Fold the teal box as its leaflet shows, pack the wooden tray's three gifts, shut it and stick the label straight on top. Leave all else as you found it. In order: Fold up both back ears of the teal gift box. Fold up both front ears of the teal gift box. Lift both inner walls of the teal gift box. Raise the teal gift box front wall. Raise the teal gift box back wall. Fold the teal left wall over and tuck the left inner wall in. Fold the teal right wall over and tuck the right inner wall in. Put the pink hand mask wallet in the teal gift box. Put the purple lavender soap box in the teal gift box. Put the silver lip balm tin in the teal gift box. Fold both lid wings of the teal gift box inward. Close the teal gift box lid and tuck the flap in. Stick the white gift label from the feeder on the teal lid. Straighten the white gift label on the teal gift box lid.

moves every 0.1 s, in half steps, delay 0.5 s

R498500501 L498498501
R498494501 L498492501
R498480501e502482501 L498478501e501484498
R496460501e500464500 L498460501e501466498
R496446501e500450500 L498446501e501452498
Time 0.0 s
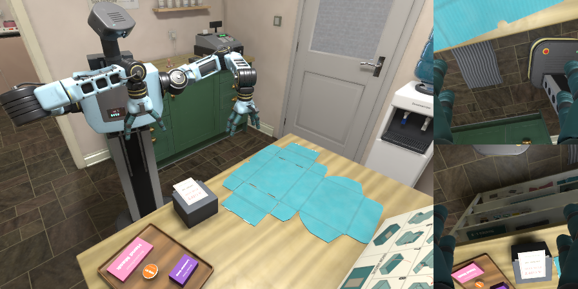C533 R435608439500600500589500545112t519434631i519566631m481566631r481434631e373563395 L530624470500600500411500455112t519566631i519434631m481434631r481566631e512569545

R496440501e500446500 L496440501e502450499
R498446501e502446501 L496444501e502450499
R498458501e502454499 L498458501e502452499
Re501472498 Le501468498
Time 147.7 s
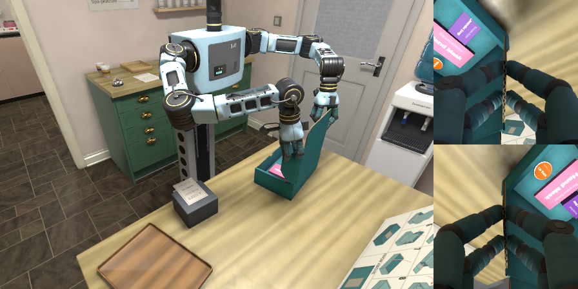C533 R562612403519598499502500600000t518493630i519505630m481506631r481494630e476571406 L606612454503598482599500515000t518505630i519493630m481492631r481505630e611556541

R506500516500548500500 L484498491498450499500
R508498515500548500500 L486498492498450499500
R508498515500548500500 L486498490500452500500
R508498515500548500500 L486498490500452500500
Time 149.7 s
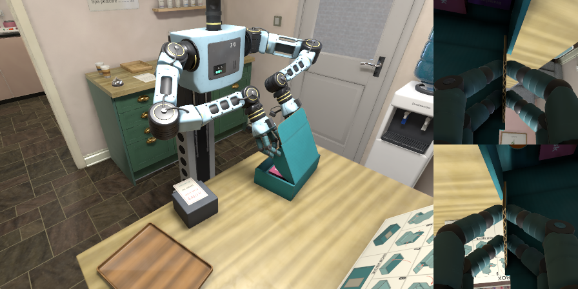C533 R553622420548575454576492565000t518493630i519505630m481506630r481494630e460583409 L589621460552575459554508583000t518505630i519493630m481492631r481505631e610562538

L495518509494504486500
hold
hold
hold
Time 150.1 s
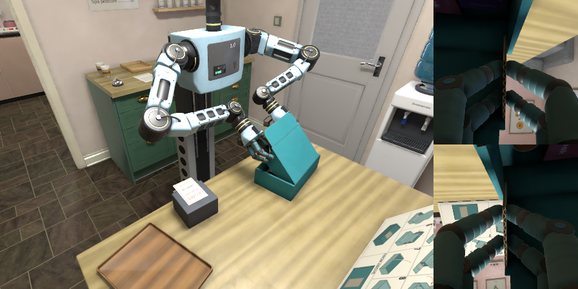C533 R549629422562554443570494571000t518493630i519505630m481506630r481494630e452587412 L585628464565554446561506579000t518505630i519493630m481492631r481505630e607569533

Rt500516492i500476486m500475485r500522487
Rt500506497i500491496m500491496r500508496
Rt500499500i500501500m500501500r500499500
Rt500497500i500503500m500503500r500497500
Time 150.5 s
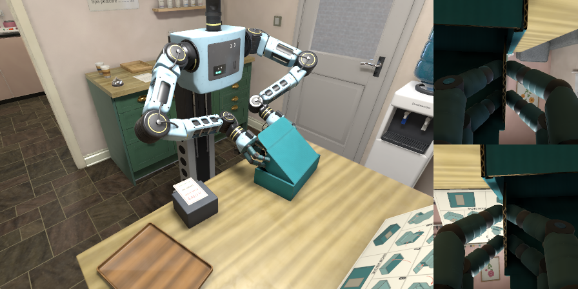C533 R547633424568542440567497574000t518493630i519505630m481506630r481493630e450590414 L584632465568542441564503576000t518505630i519493630m481492631r481505631e605574531

Rt500496500i500505500m500505500r500496500
Rt500492500i500511500m500510500r500492500
Rt500492499i500509500m500508500r500491500
Ri500506500r500495500
Rt500499500r500499500
hold
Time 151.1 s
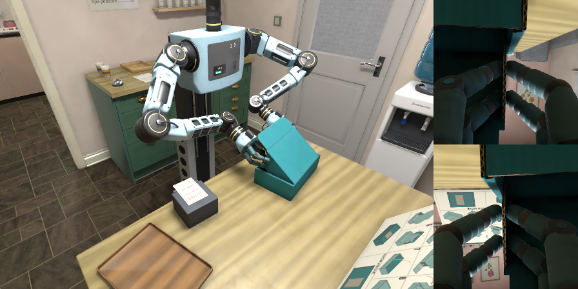C533 R547633424568542440567497574002t518489631i519508631m481508631r481490630e450590414 L584632466569542441564503577000t518505630i519493630m481492631r481505631e605574531

R497498503
R484490512498498501500t500501500
R471482521496498505500
R464478525498510516500
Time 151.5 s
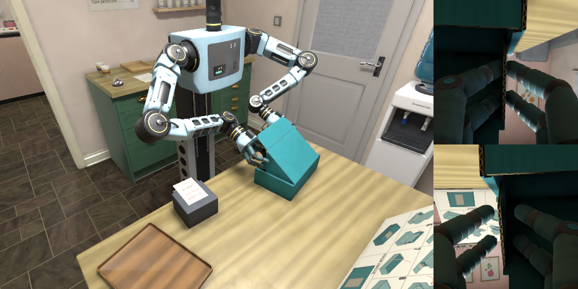C533 R547633424568542440567497574019t518481630i519517631m481517631r481483630e450590414 L584632466569543441564503577000t518505630i519493630m481492631r481505631e605574531

R463478523499524525500
R456484509497528534500
R443488488493524542500
R425488465492520552500
R419482446498520560500t500493500i500507500m500507500r500493500e489466478
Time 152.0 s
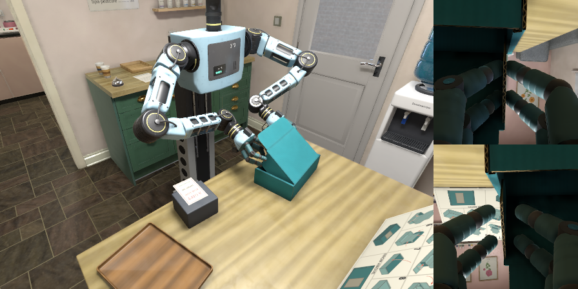C533 R544631426567543440567500575018t518482631i519517631m481517631r481483630e449589414 L584633466569542441564503577000t518505630i519493630m481492631r481505631e605574531

R452470435523516550500t500481500i500519500m500519500r500481500
R499456429552514535500t500471500i500530500m500530500r500470500
R535448427574512518500t500477500
R552444431581514508500r500485500
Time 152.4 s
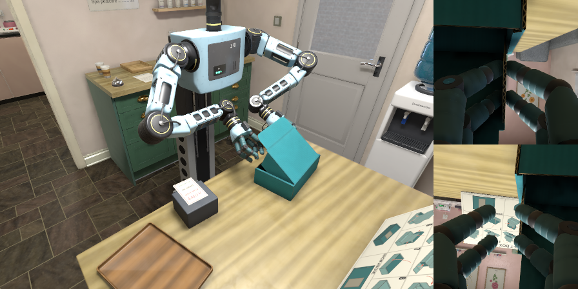C533 R536628426549553431575516564018t518483631i519517631m481517631r481483630e452592414 L584633466569543441564503576000t518505630i519493630m481492631r481505630e605574531

R558448441582520504500
R563456453580528504500
R564470472573540508500
R563486489563552511500r500499500
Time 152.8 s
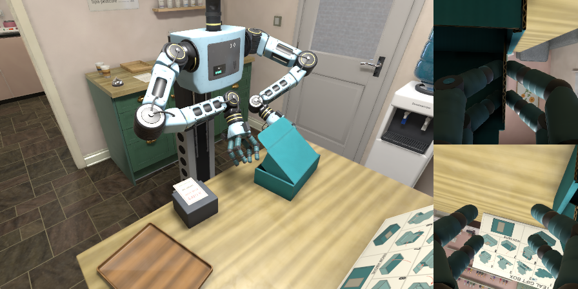C533 R529624414525575438574526562062t518460631i519538632m481538631r481462631e449584410 L584633466569542441564503577000t518505630i519493630m481492631r481505631e605573531

R561500504554560515500
R561508511549564518500
R559510512547566519500
R559510512547568519500
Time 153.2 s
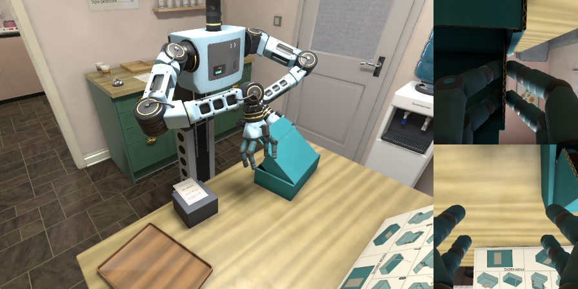C533 R539617404516596478582499557080t518452631i519548631m481547631r481453631e454577407 L584633466569542441564502577000t518505630i519493630m481492631r481505631e605574531

R557512512545568519500
R557512512545568519500
R557514512544568521500 Li500530480m500532476
R557514512545568519500
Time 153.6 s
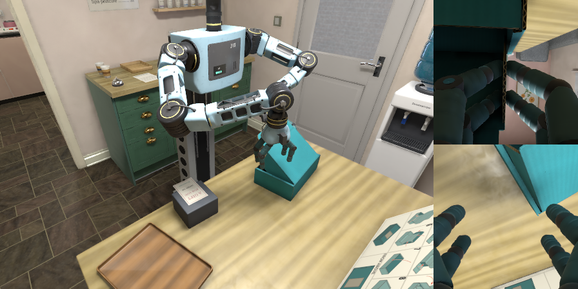C533 R549616405505600508597494523080t518452631i519548631m481548631r481452631e471579408 L584633466569543441564503577000t518505630i519493630m481492631r481505631e605574531

R556516516545568519500
R557516518545568519500
R558524524547568519500
R559530533547568519500
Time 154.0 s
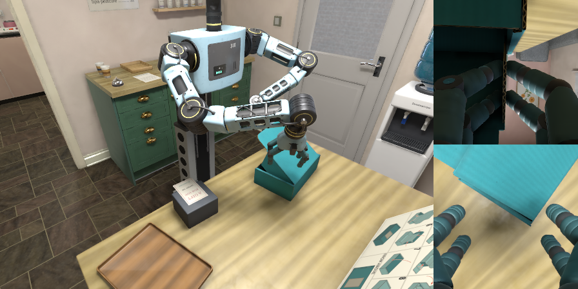C533 R560618407501594535598505482080t518452631i519548631m481548631r481452631e486580412 L584633466569543441564503577000t518505630i519493630m481492631r481505631e605574531

R560538544546568521500
R563544551544568521500
R562548554543566518500
R555550555539562517500
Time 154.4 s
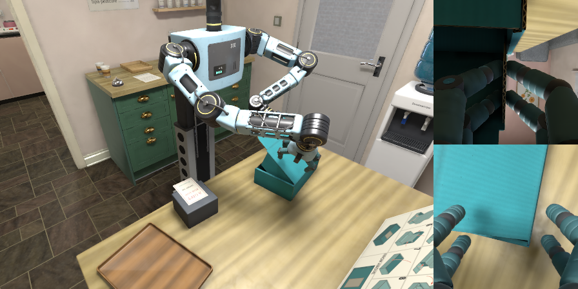C533 R570621410509581558582526450080t518452631i519548631m481548631r481452631e498577417 L584633466569543441564502577000t518505630i519493630m481492630r481505630e605574531

R535548545528546510500
R514542533517530505500
R499528518
hold
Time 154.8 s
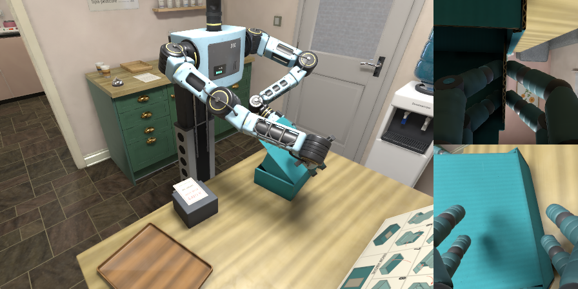C533 R582627418527564572553552433080t518452631i519548631m481548631r481452631e507575424 L584633466569543441564503577000t518505630i519493630m481492630r481505630e605574531

hold
hold
hold
hold
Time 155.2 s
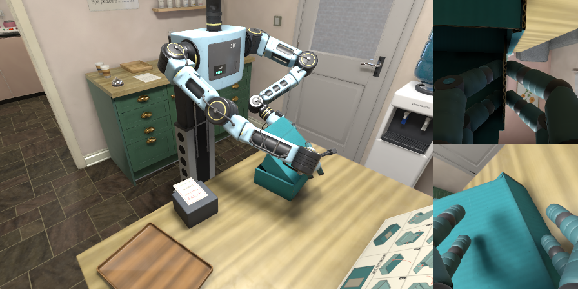C533 R588634425541554573532567433080t518452631i519548631m481548631r481452631e505584428 L584633466569543441564503576000t518505630i519493630m481492630r481505630e605574531

hold
R495498505
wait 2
Lt501481489m500533476
R497498503
hold
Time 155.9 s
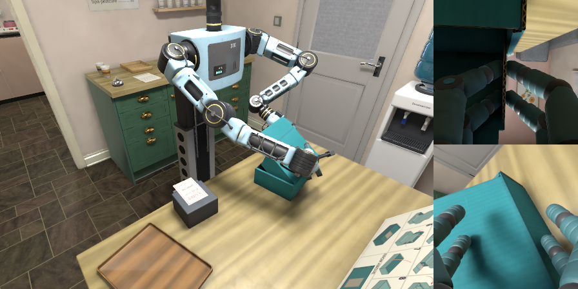C533 R588636426542554573531567432080t518452631i519548631m481548631r481452631e503587428 L584633466569543441564502576000t518505630i519493630m481492630r481505630e605574531

Lt500485492i500524486m500526483r500477486
Lt500495497i500508496m500510495r500492496
Lt500501500i500499500m500499500r500501500
Lt500503500i500497500m500497500r500503500
Lt500504500i500495500m500496500r500505500
Lt500509500i500490500m500491500r500511500
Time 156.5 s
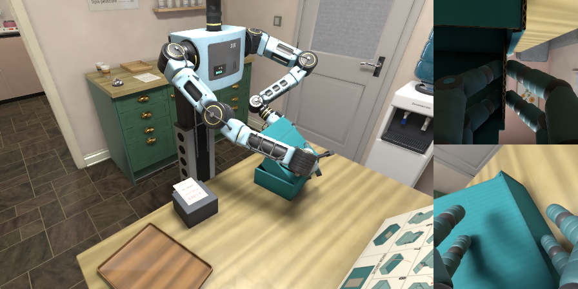C533 R588636426542554573531567432080t518452631i519548631m481548631r481452631e503588428 L584633466569543441564502576000t519505630i519493630m481492630r481505630e605574531

Lt500509500i500493500
Lt500506500m500496500r500506500
Lt500502500
Lm500501500
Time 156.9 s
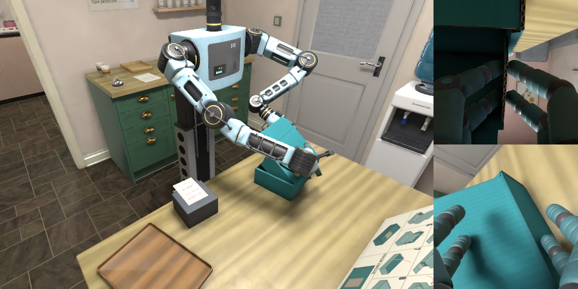C533 R588636426542554573531567432080t518452631i519548631m481548631r481452631e503588428 L584633466569543441564503577002t518509631i519490631m481489631r481507631e605574531

L495498503
L486490513503502497500
L473484522505502495500
L467478528515490498500
L468478533526476505500
